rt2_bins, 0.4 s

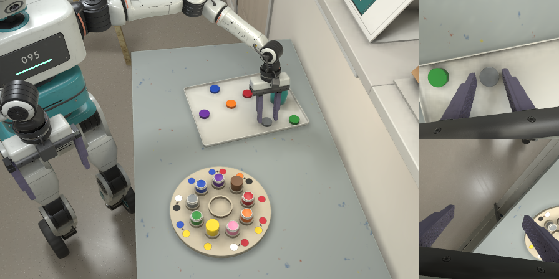R 466 -100 313, 0 0 -100, 0 100 0, 128. L 465 621 34, 18 -9 -98, -42 -91 0, 48. Camera 1108 -157 1123, -49 39 -78, 62 79 1

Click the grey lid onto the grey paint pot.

0 128 128 128 128 128 128 0 128 128 122 128 128 128 159
